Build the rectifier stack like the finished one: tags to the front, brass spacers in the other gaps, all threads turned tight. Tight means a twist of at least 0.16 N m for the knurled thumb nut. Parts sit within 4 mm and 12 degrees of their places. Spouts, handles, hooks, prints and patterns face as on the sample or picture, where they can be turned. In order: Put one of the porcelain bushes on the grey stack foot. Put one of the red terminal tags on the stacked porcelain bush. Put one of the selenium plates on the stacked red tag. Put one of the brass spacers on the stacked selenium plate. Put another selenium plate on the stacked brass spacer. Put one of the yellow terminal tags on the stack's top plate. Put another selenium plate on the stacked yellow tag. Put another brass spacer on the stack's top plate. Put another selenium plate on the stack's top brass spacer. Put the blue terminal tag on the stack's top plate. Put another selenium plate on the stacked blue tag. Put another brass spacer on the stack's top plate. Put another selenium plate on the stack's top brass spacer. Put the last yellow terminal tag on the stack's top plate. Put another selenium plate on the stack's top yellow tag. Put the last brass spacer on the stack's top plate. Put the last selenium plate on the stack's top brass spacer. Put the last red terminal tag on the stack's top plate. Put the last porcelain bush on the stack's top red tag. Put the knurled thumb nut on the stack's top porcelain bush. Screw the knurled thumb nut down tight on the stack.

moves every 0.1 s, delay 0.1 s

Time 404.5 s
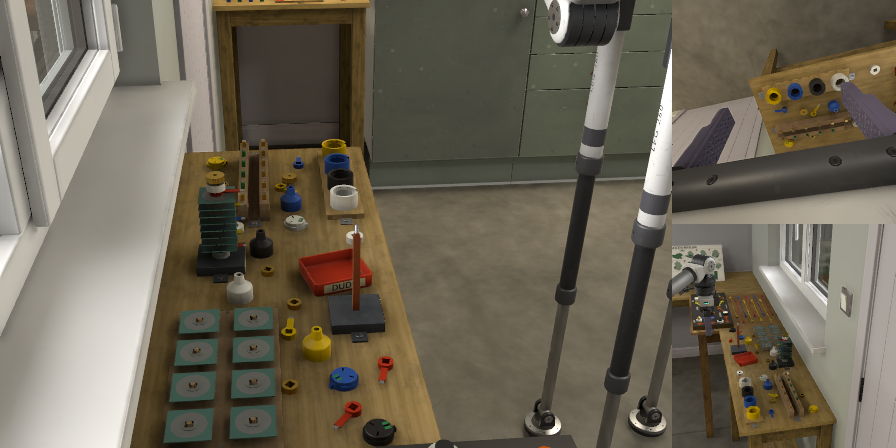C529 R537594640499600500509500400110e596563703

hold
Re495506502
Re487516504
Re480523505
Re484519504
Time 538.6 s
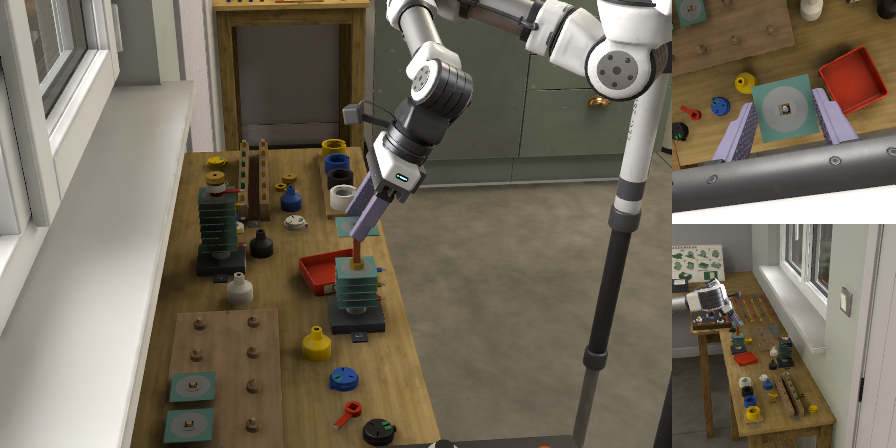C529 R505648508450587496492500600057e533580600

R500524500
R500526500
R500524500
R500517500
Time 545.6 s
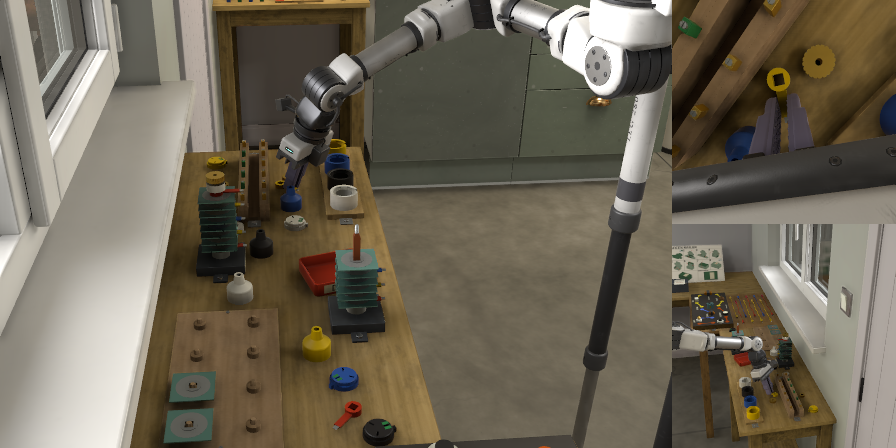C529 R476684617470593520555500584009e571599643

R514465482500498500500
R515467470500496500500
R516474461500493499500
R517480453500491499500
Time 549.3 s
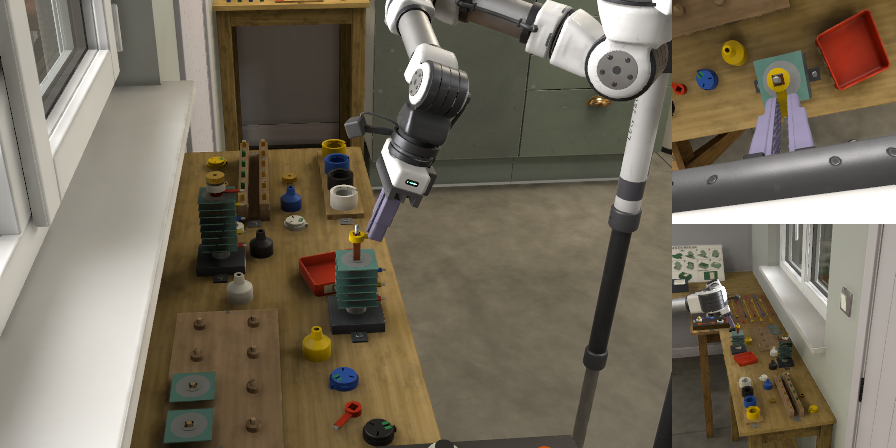C529 R512653509464593497490500600009e533583601

R500515500
R500508500
R499503500
hold
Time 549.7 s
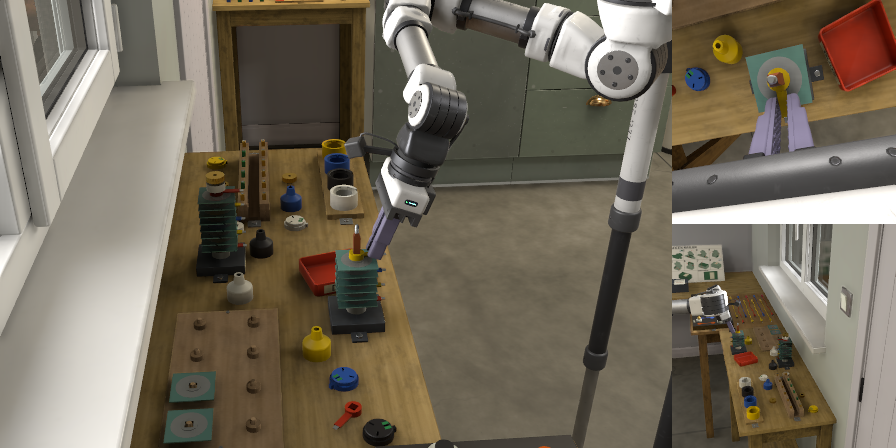C529 R512659509464593497490500600009e532586600

hold
hold
hold
R500500500500500500523
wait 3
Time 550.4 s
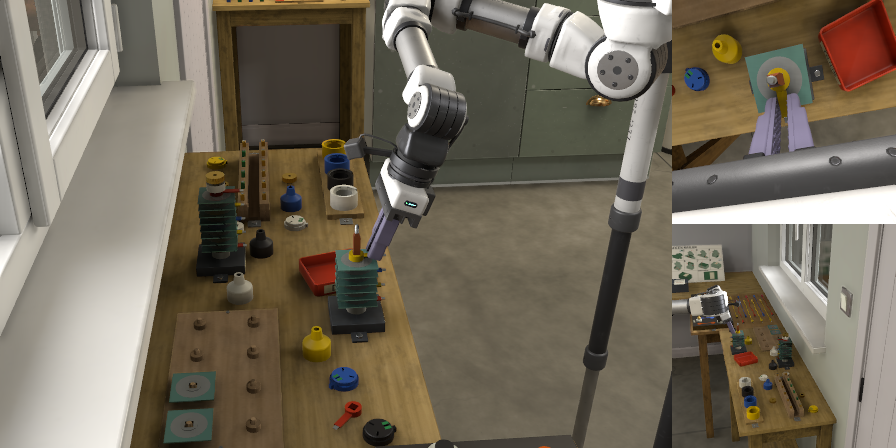C529 R512660509465593497490500600011e532587600

hold
hold
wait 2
R500493500
R500484500
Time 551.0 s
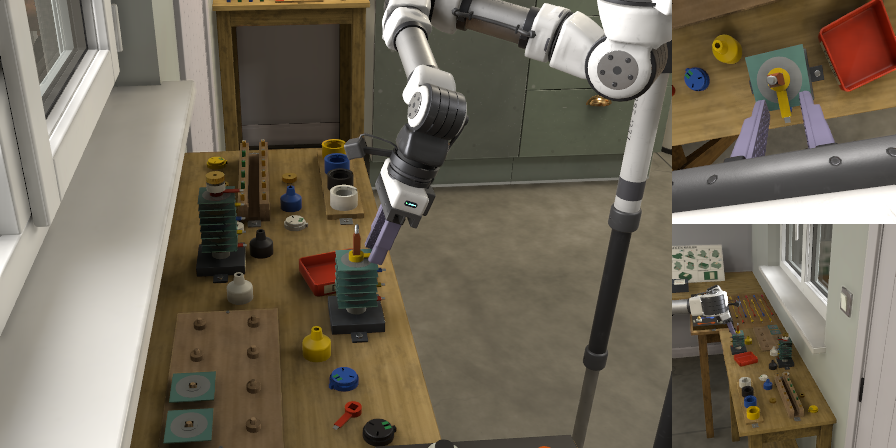C529 R512660509464593497490500600032e532587600

R499470500
R497462498
R490462492500500501500
R483471485500500502508
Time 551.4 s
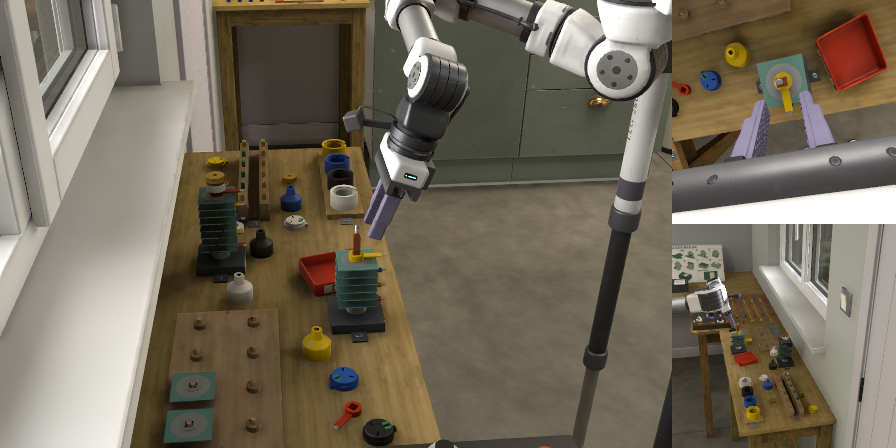C529 R511647509464593497490500600032e533581601

R472486475499500503500
R463499469499500504514
R457507464500500505500
R456509462500501505505
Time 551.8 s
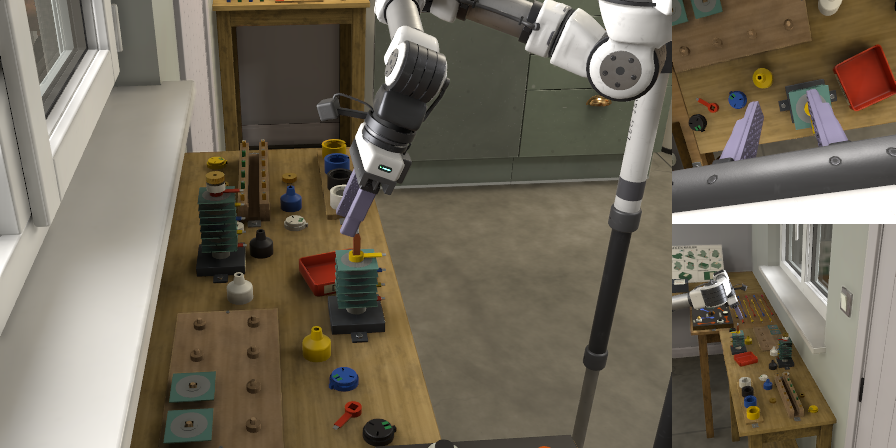C529 R500642499460592496490500600046e531579593

R455510461499501506500
R455511462499500506506
R455511462499500506500
R456511462499500505508
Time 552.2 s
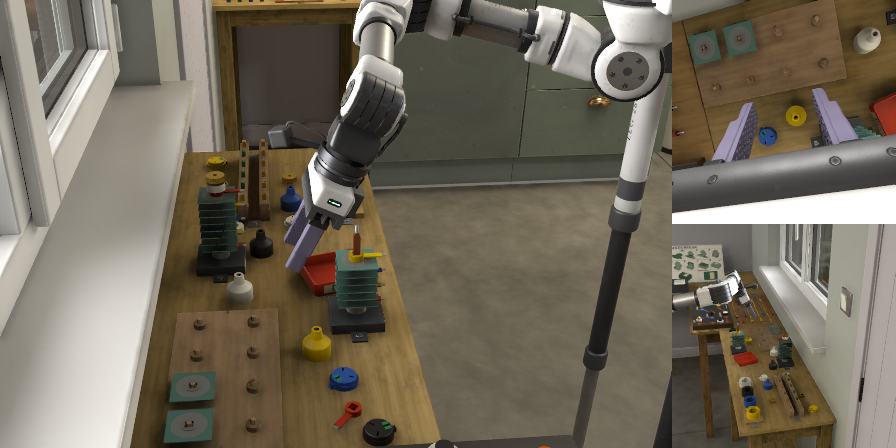C529 R482646483454589496491500600057e525583577

R456511462499500506500
R457513464500500506500
R461519470500500506500
R466527478499500505500
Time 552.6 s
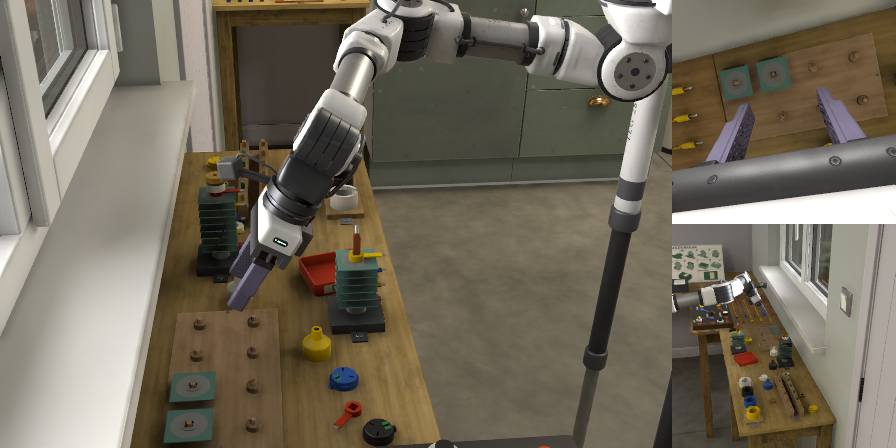C529 R465651469448586496491499600065e523589559

R473536487499500504500
R478542493499500504500
R482544497499500504500
R484541499499500504500
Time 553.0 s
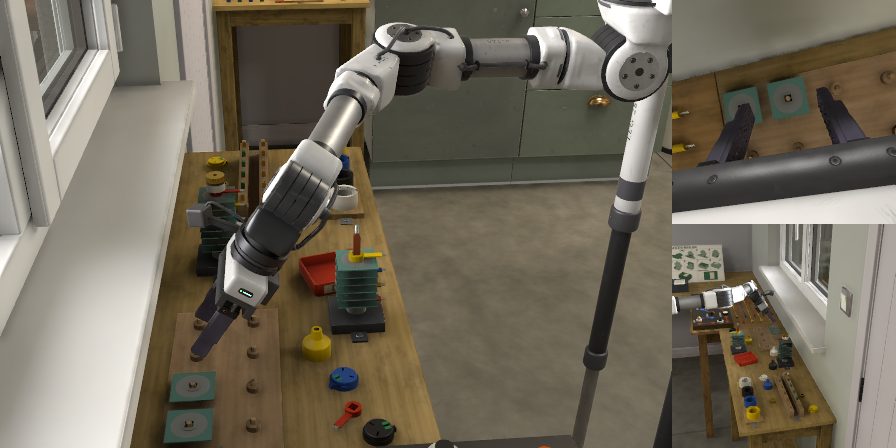C529 R454665464444583496492500600065e523599549

R488530500
R493519499500500502500
R497508499
R499504500
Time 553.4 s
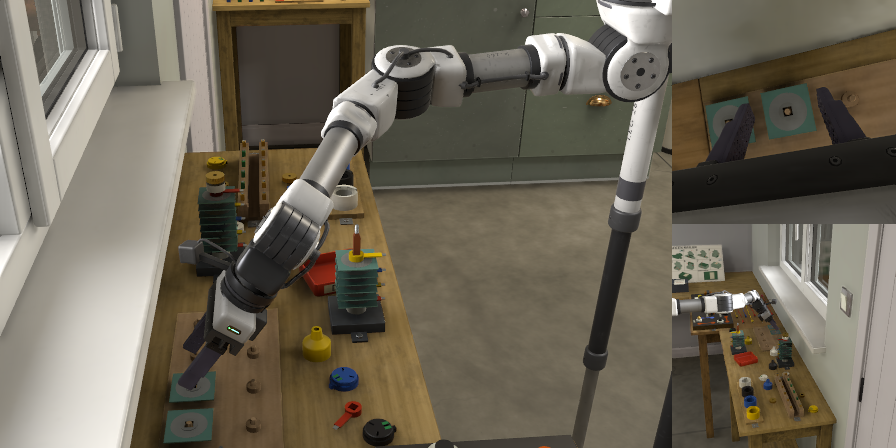C529 R450676464441581495492500600065e523606546

hold
hold
hold
R500503500
R500507500
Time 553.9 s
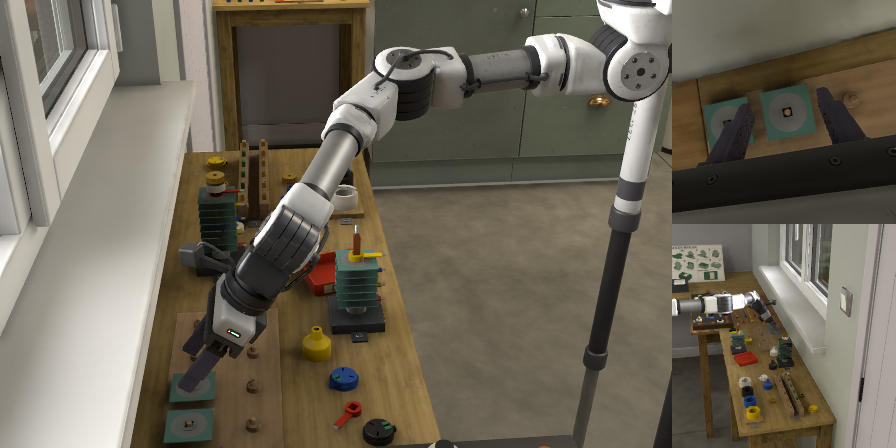C529 R450676464441581495492500600065e523607545

R500513500
R500516500
R501515500
R501510500
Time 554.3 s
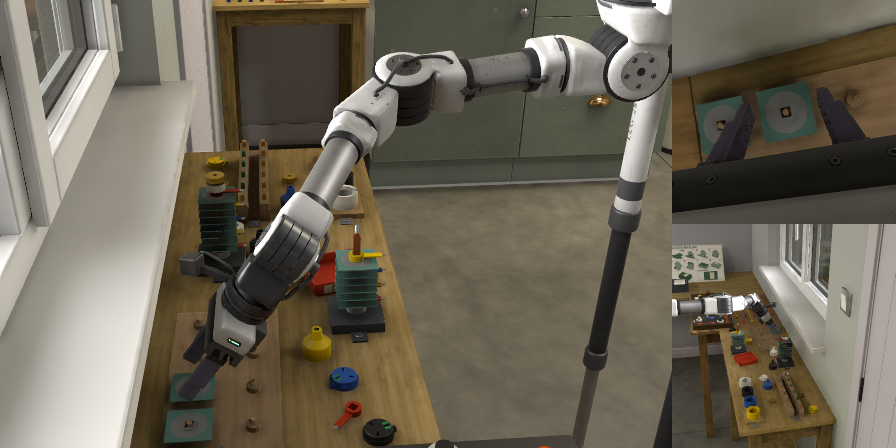C529 R449680464441581495492500600065e524610545

R500504500
hold
hold
R500500500500500500484
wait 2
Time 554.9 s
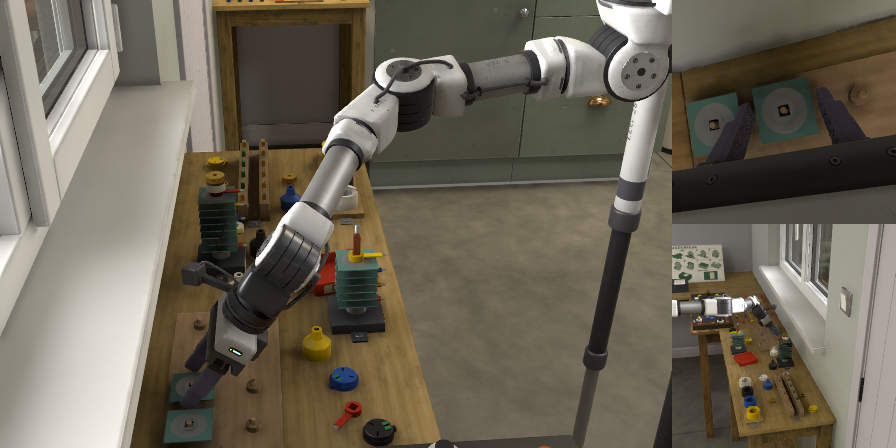C529 R450683464441581495492500600065e524611544

hold
hold
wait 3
R500497500
R500493500
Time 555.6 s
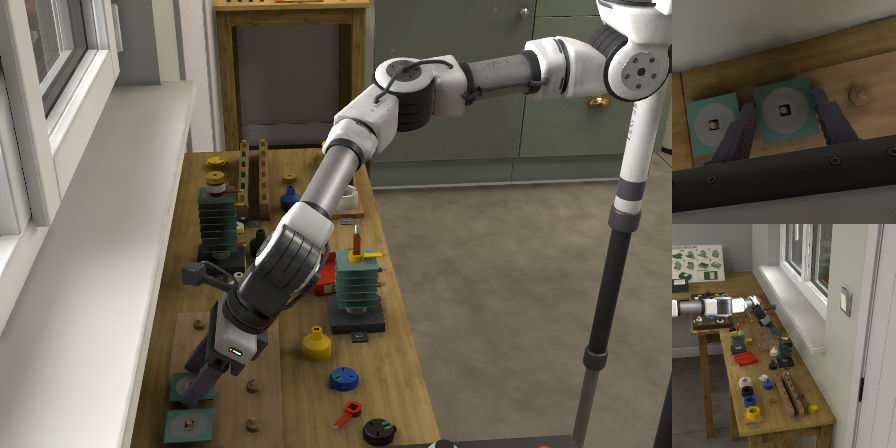C529 R450683464441581495492500600057e524611544

R503485501
R509479504
R517472510
R524470518
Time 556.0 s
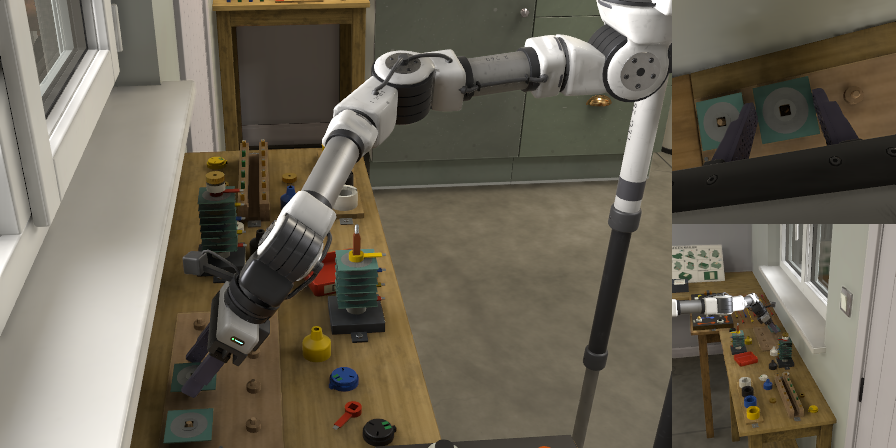C529 R451678464441581495492500600057e523608547

R531470525
R535472529
R537473531
R537473532
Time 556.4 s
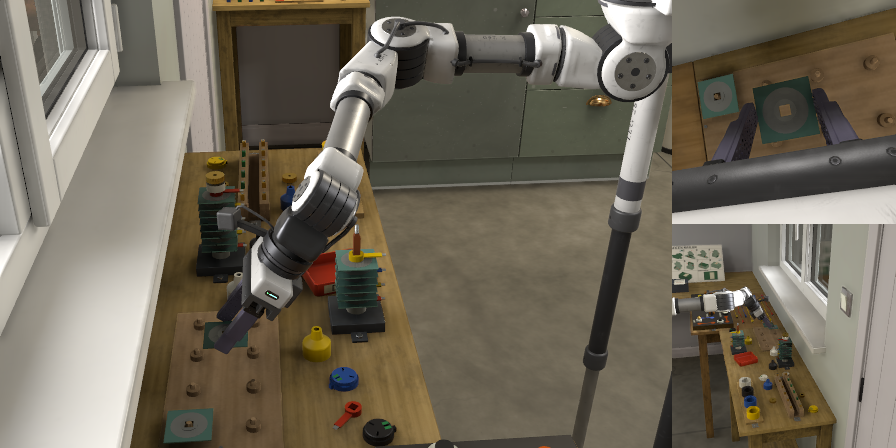C529 R463666473441580495492500600057e522598561

R537473533e506474537
R537473532e509471535
R537474532e510475533
R537474532e512477534
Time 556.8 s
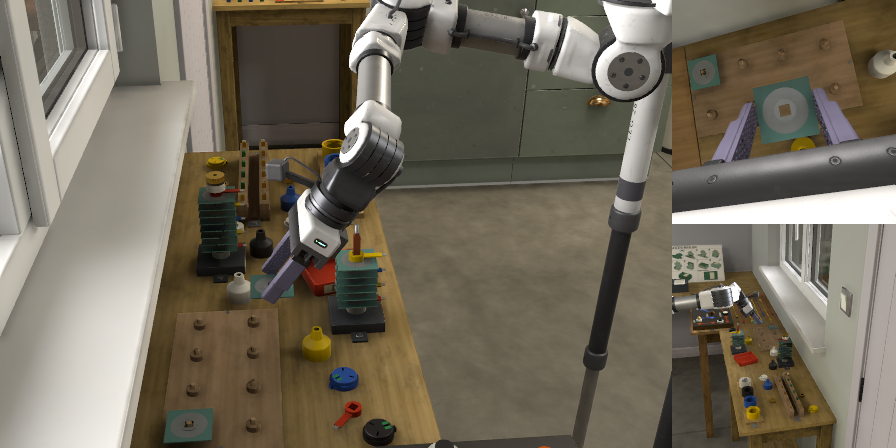C529 R477655486441580495492500600057e524588576

R537473532500501499500
R537474532
R536477530
R533483528
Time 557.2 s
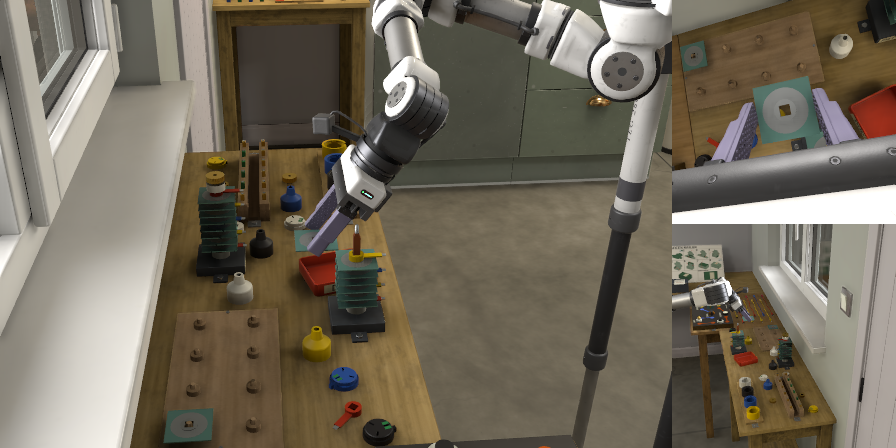C529 R492645498441581495492500600057e530579590

R527493522
R520503517
R512508510
R506509506
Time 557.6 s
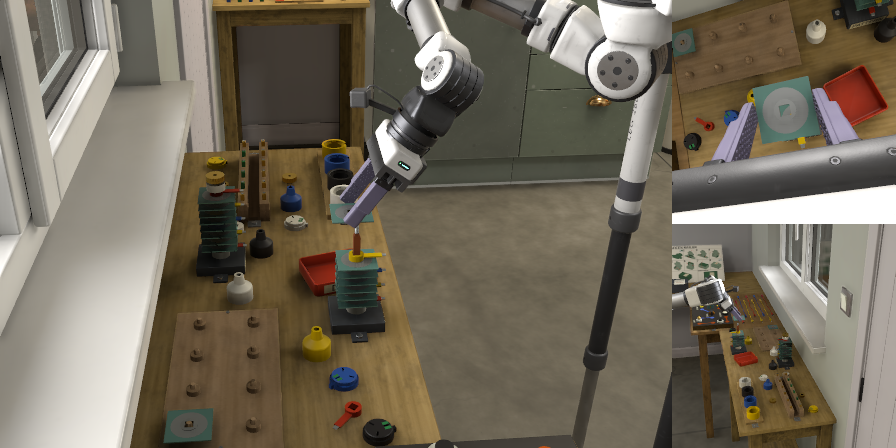C529 R504641507441581495492500600057e535575599

hold
hold
hold
R500501499
R500503499500499500500
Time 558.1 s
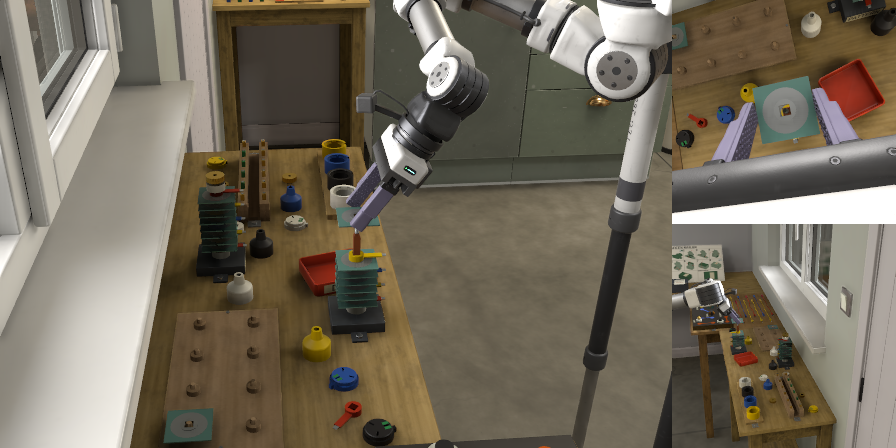C529 R505643509441581496493500600057e535576600

R499506499
R499508499
R500512499
R500514499500499500500
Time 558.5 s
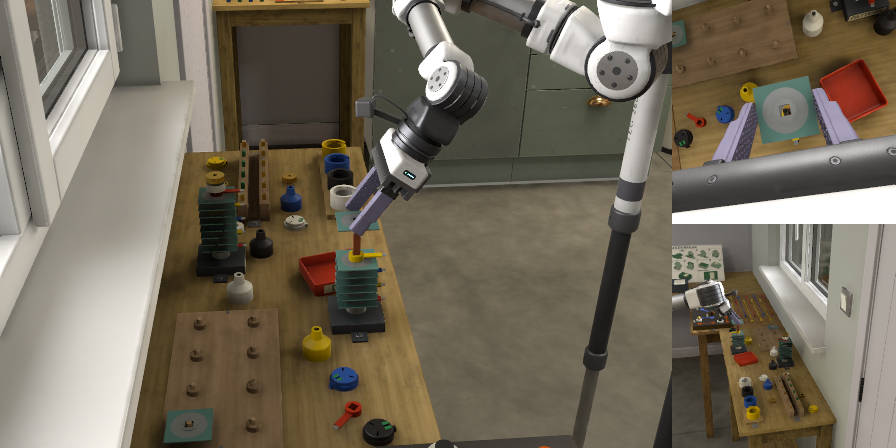C529 R505645509441581495492500600057e534577600

R500517500
R500519500
R500520500
R500519500
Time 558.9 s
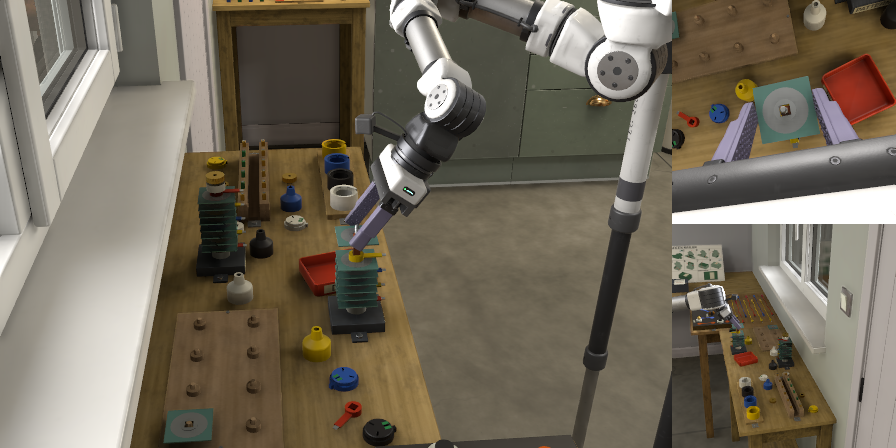C529 R505652508441581495491500600057e533581599

R500514500
R500508500
R500503500
hold
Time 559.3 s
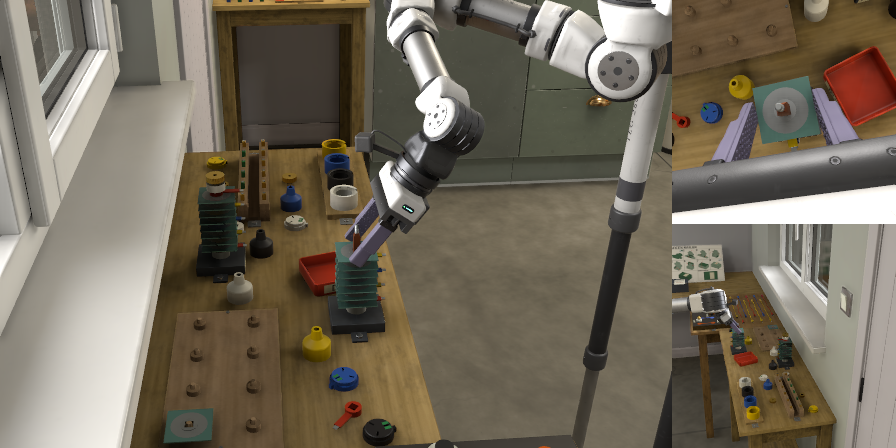C529 R505658508441581495491500600057e532584598

hold
R500500500500500500511
Re500497498
hold
hold
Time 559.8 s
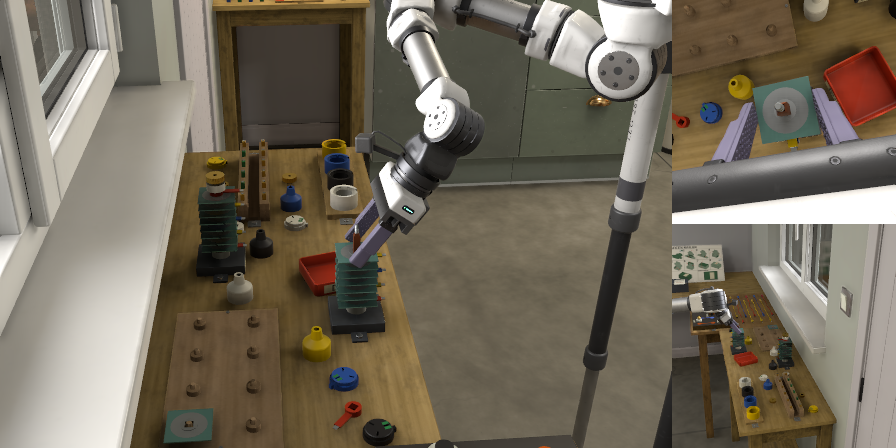C529 R505658508441581495491500600057e531584598

hold
hold
R500500500
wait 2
R500493500
R500485500
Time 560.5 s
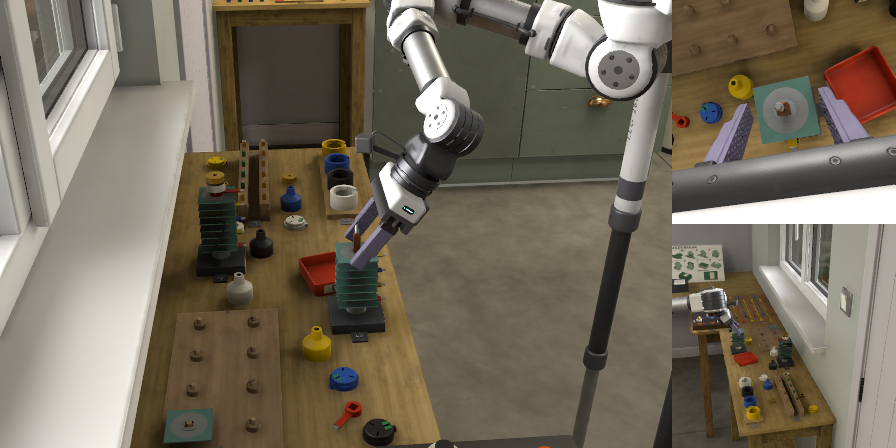C529 R505658508441581495491500600068e531583598

R499471501
R498463504
R494464512
R489474522500500499495e517493527
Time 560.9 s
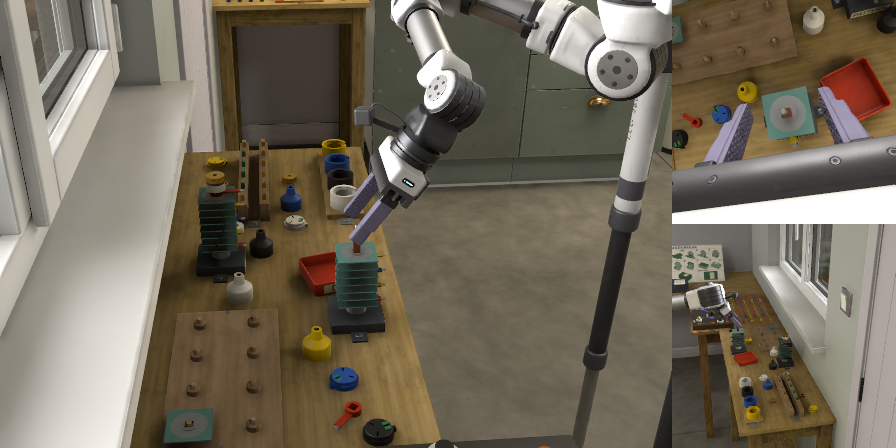C529 R504646509441581495491500600068e534578600

R482489535e520506536
R476502544500500499500e524511543
R474510550500500499500e528510543
R474512551500500499494
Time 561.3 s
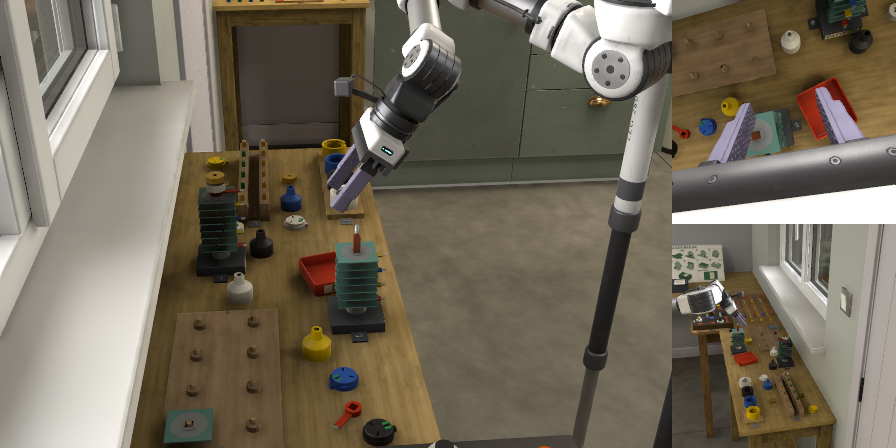C529 R497643524442582495491500600063e542578613

R474512552500500499500
R474512552500500499500
R473512552500500499500
R474513551500499499494
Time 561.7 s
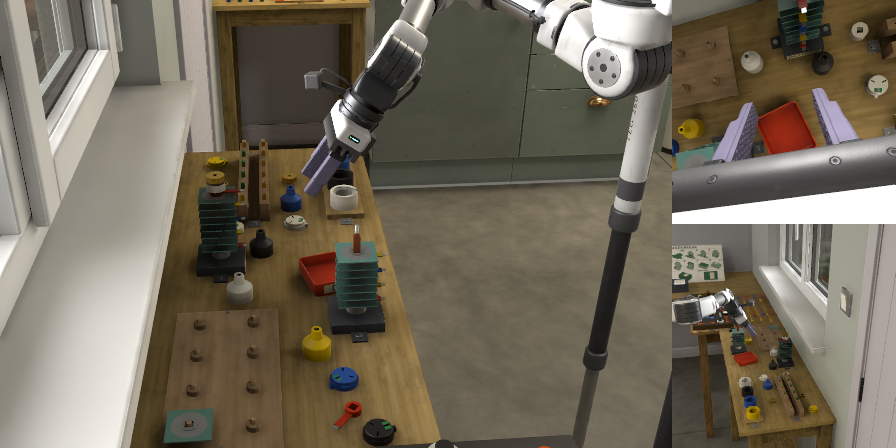C529 R486647545444582495491500600057e554582628

R474513551500499499500
R474512551500500499500
R474512551500500499500e517506512
R474512551501500499494
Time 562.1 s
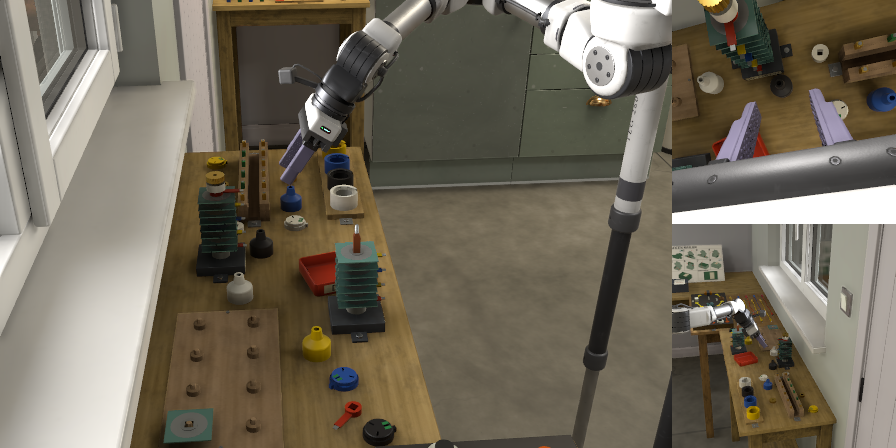C529 R476652565445583494490500599051e564587637

R473512552501500499500
R474512552500500499500
R474512551500500499500
R474512551500500499494
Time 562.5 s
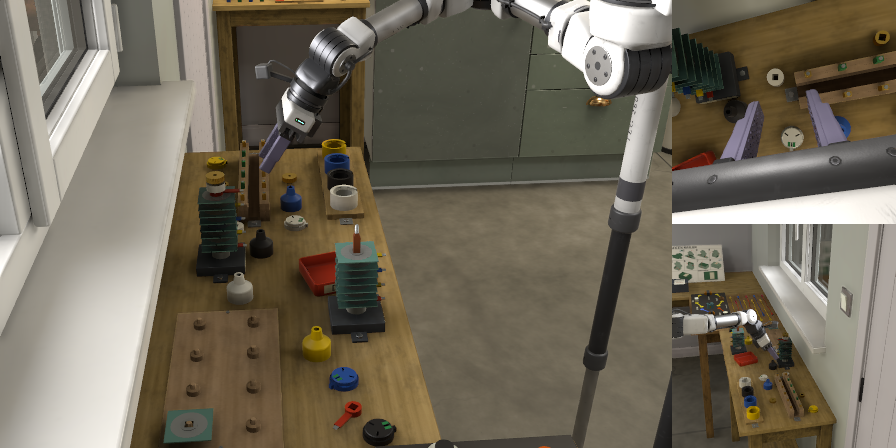C529 R465657586447584494490500599045e569590641

R473512551500500499500
R474512552500500499495
R474512550501500499500
R474514548501500499500
